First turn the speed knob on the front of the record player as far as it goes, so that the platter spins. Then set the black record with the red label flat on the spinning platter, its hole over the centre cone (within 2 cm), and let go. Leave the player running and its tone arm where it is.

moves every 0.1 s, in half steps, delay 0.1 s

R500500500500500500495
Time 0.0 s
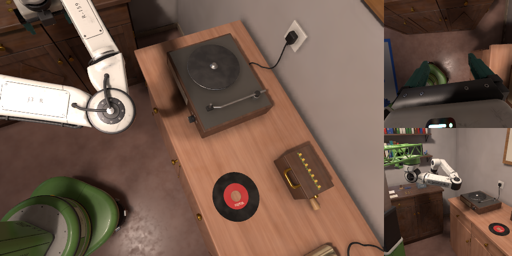C569 R404639382473591530585507553094e464619304

R514506491502502495500
R533516477504506489488
R555528462506512481500
R574538451510514475487
R582542445511516472500
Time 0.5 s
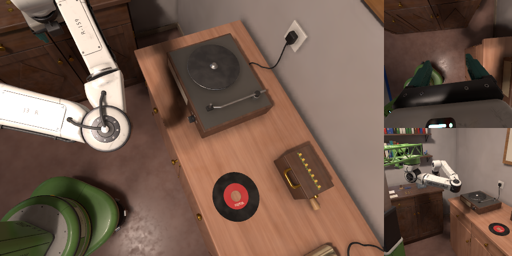C569 R413644376484592535588497548078e463621294

R586542443511516472492
R586542445510516471500
R586542445510518471493
R586542445508518471500
R586542445508516471492
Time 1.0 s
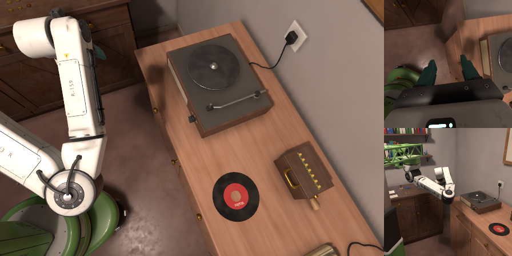C569 R435655362514588544590470532059e446631263

R587544446510516471500
R586544447510518471492
R586544449511518472500
R586544449511516472493
R586544449510516471500
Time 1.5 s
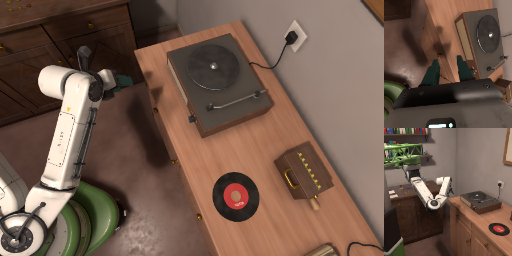C569 R459667348543577548582445515038e419642242

R586546452510518471493e413544485
R586548454511518472500e421548498
R585550456511516472500
R585552461510516471500
R585554465512518470500
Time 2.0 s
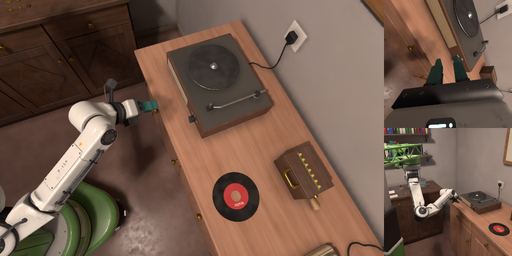C569 R481680335568558546566425498029e397653239

R586556471513518472500
R585560479511516472500
R571556490510514475500e480570563
R551546500508512480500e476568570
R529528506505508488500e482548553
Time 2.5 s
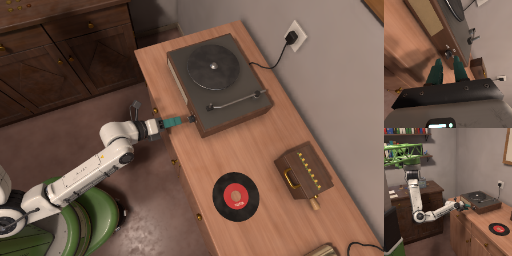C569 R502695329585535539544412482029e389668250

R513512505e493522526
hold
hold
hold
hold
R518504509e511510517
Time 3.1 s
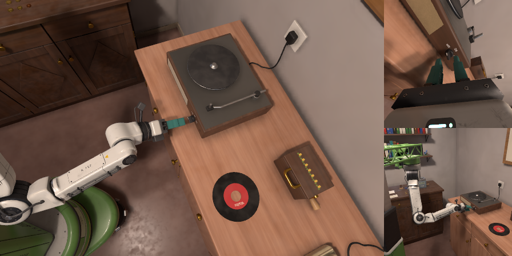C569 R505698330587531537540411480029e387674257

R533510517e523518533
R536514520e525520537
R531512514500500500480e518518533
R521508507e510514524
R511504504e503508514
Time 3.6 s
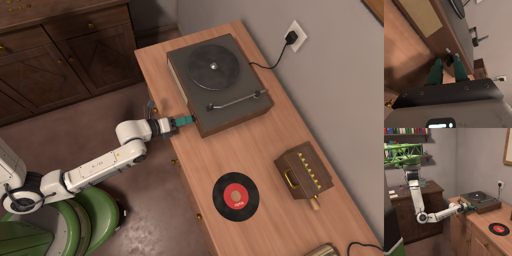C569 R512700333587531538541411480029e392678264

hold
hold
hold
hold
R502500499500500500497
hold
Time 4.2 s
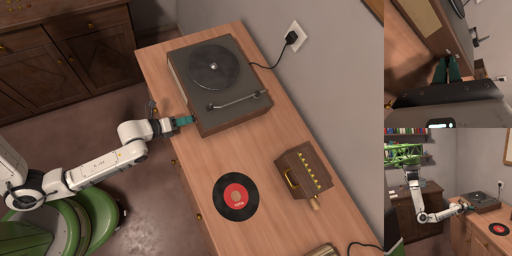C569 R513700334587531538540411480011e392679266

hold
R502500499540514518500
R502500499580528537500
R503500501597534544500
R503500501597536544500
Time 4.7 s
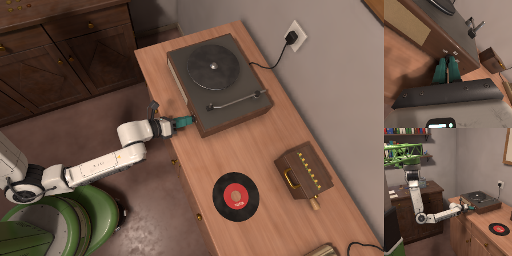C569 R513700333587531538548432445010e389683270

R505500502599536543500
R505500502599536543500e480528578
R504500503600536545500e493512541
R504500503601536544496e501504515
R504500503601536542497e502502508
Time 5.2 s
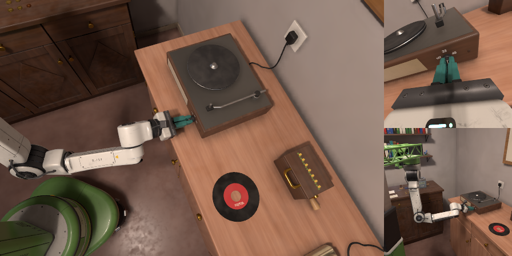C569 R513700333587531537531522408009e382690288

R503500501599534543500e502502508
R501500502600534545506e501502506
R501500502592534542500e497504512
R501500502558524527500e497504517
R499500503523510511500
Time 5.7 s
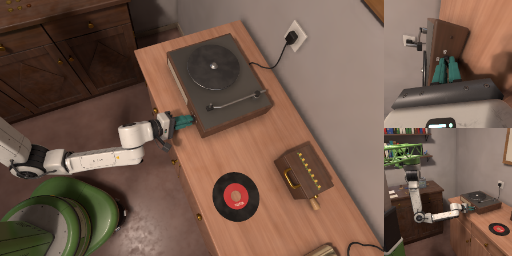C569 R513700333588530538488589457011e382690289

R499500503
hold
hold
hold
hold
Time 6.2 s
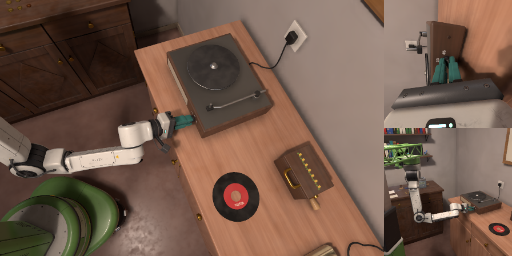C569 R513700333588530537486591460011e382691289

hold
hold
hold
hold
R499500503502498504513
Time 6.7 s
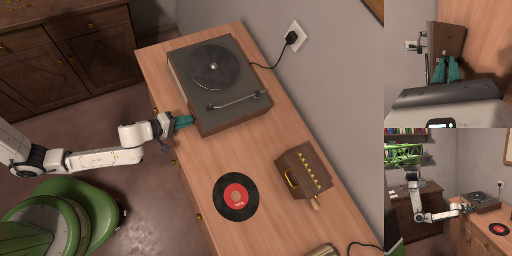C569 R513700333588530537486591460011e382691289

hold
R499500503504500503500
hold
R502496504501500502507
R489494492495500503500e495498485
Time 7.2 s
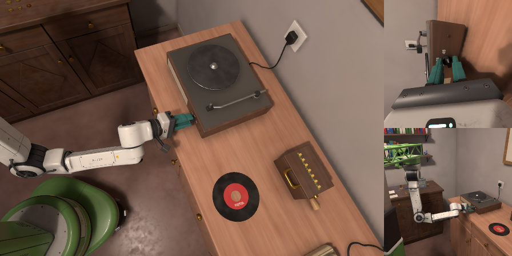C569 R513700333588530537485591461028e382691289

R472486478487498504510e487490455
R469478450476496505500e492476424
R482472426468494507512e505466411
R508474412463494507500e526462416
R531480409461494508514e546458426
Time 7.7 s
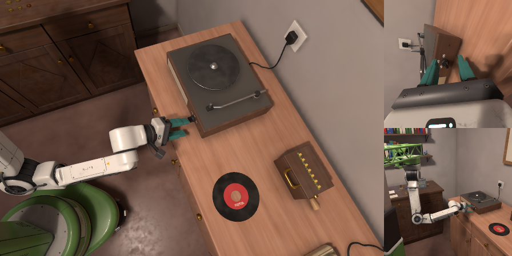C569 R508695322585541533483581444049e381686276

R549488414461494508500e562450430
R558492418462494505514
R564496422462494505500
R571500426463494507514
R574502428463494507500
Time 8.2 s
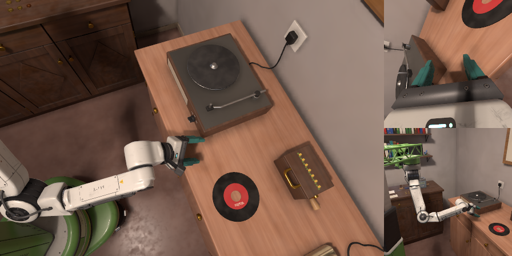C569 R523693300581556521483555418076e397673258

R576506432462494505504e581432470
R579512437462496505500e582432482
R580516441461496506500
R583520446461494506500
R584526453463494507500
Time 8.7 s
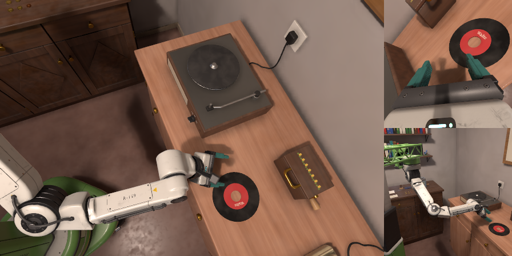C569 R544696283576565504485523404084e419655252

R575530466467496505500
R557528479473498504500
R532522489484498503500
R511512495
hold
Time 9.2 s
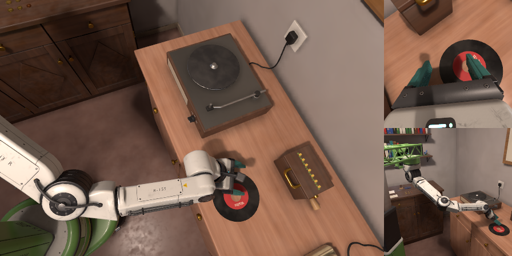C569 R559702276573567491488500401084e437645260

hold
hold
hold
hold
hold
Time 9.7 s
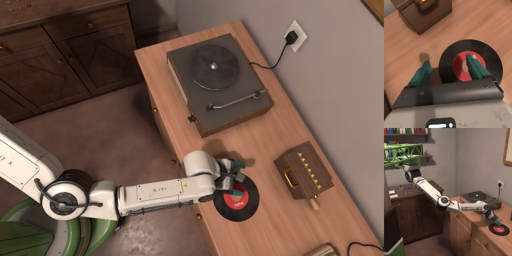C569 R559702276573567491488500401084e437645261

R501516502
R502532504
R501534502
R500526500
R498518501
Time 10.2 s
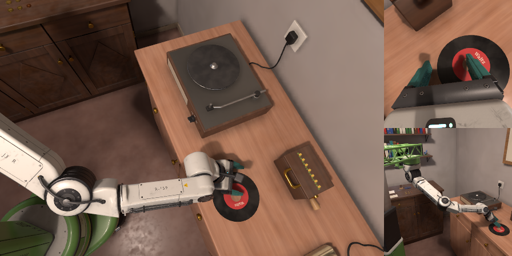C569 R559708276573567491488500401084e438646263

R498512501
hold
hold
hold
R500504500500500500478
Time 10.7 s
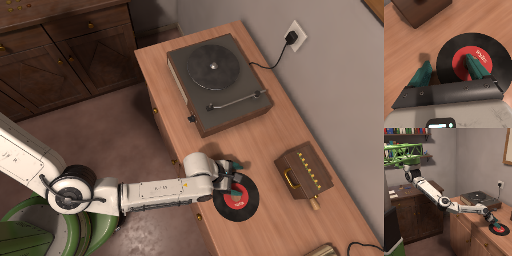C569 R559709277574567491488500401084e438647264

hold
hold
hold
hold
R500504500
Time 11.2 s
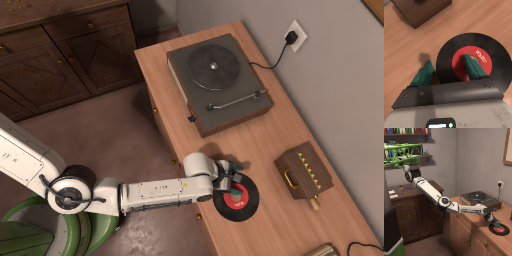C569 R559709277574567491488500401072e438647264

hold
hold
hold
hold
R499480503500498500500
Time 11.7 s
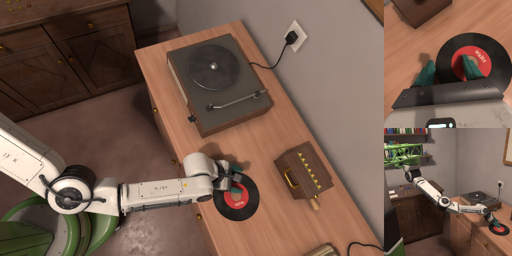C569 R559709277574567491488500401067e438647264

R499454507500496500500
R496420520500492500500
R491404536500488500500
R489400554500486500500
R487408569500486500500e506462479
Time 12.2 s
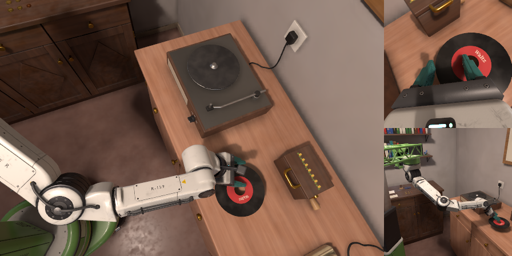C569 R558692282574567496495500400067e436643258

R484418581500486500500
R479428590501488502500
R478438597501488502500
R477444600500486500500
R476454603500486500500
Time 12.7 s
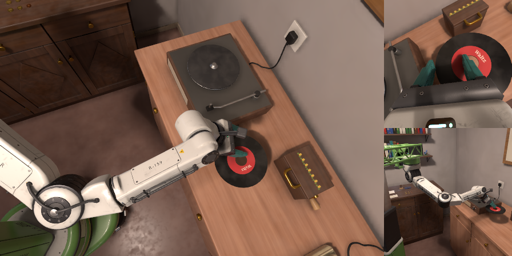C569 R553673305574567505507500400067e439635256

R476460607500486500500
R476468610500488500500
R474474611500488500500
R473482613500486500500
R475488612500486500500
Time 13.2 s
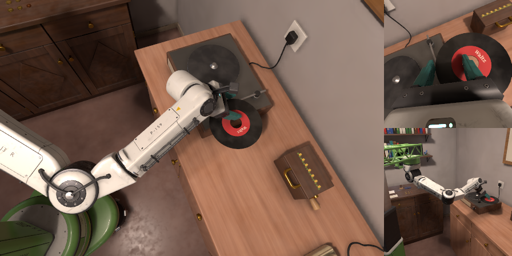C569 R547664334573567514519500402067e447632264

R475496612500486500500
R475502612500488500500
R473510613500488500500
R472516611500488500500
R473526609500486500500
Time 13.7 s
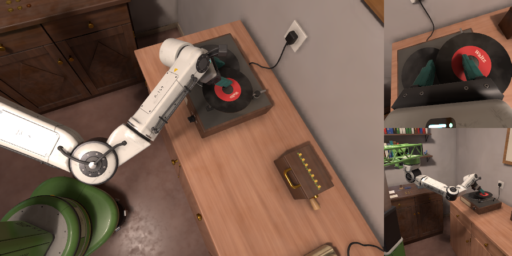C569 R540665364571567522530500405067e454632279

R475532603502486499500
R480532583502490499500e512508552
R486526558500492500500
R493514530
hold
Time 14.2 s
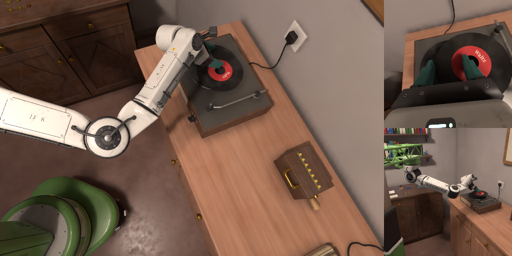C569 R535672386568567529539500408067e458634293

hold
hold
hold
hold
R494504521
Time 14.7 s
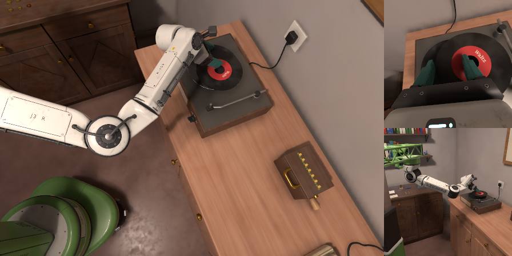C569 R535672386568567529539500408067e458634294

R490510543
R486518558
R485526561
R487530546
R493530526
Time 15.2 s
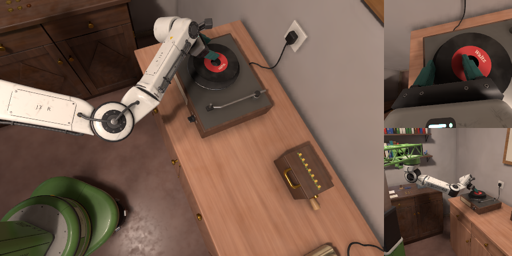C569 R532677399568567529539500408067e459636304

R498526510
R499522503
R498516501
R500510500
R500506500
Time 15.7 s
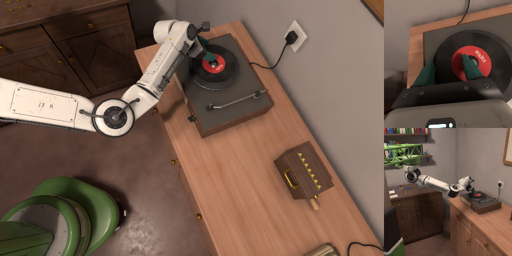C569 R532683401568567529539500408067e458639307

hold
hold
hold
hold
R498500501502500499510
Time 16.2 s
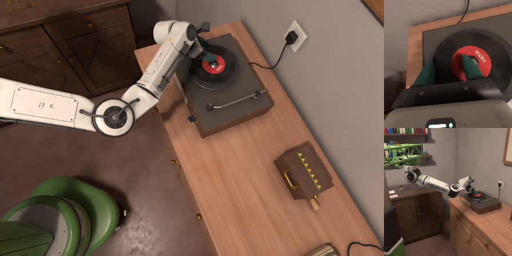C569 R532684401568567528539500408067e458639307

R499500503502500499506
R501500502
hold
hold
hold
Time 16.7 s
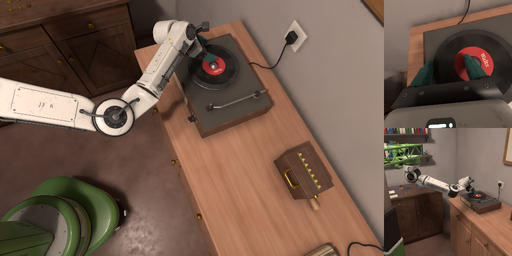C569 R531683401569567529539500408076e458639308

R496488497
R491466495
R480442490500500500521
R465430484
R452426479
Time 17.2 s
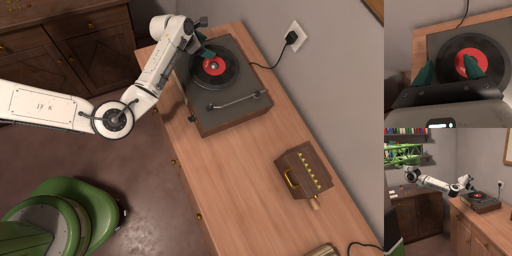C569 R528675399569567529539500408073e459637305

R443428474
R443440474
R455456480
R472474487
R487488495
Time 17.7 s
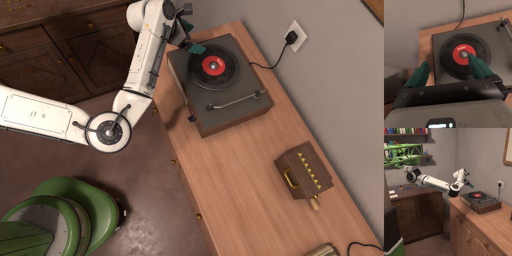C569 R515660394569567529539500408094e460632296

hold
R500500500
hold
hold
hold
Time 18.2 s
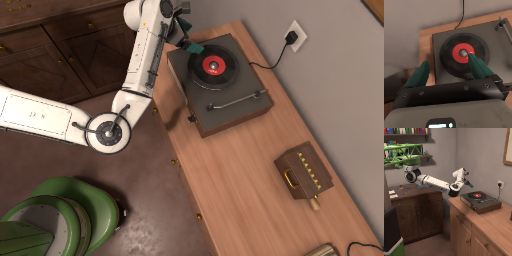C569 R514659394569567529539500408094e460632295

hold
hold
hold
hold
hold
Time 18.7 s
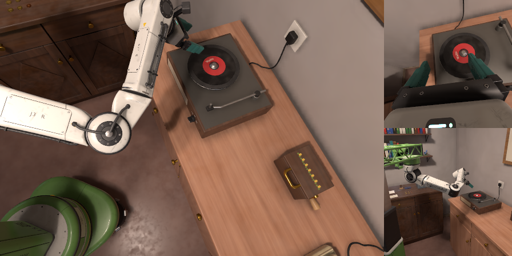C569 R514659394569567529539500408094e460632295

hold
hold
hold
hold
hold
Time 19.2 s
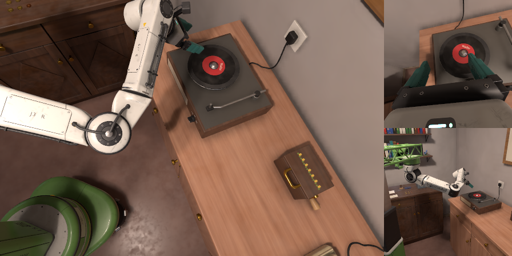C569 R514659394569567529539500408094e460632295

hold
hold
hold
hold
hold
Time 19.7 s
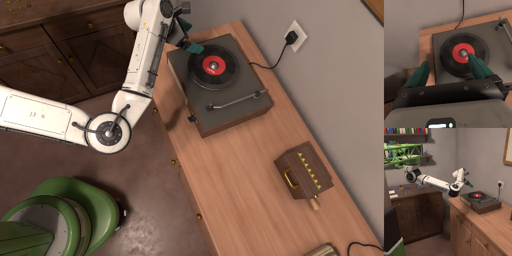C569 R514659394569567529539500408094e460632295

done
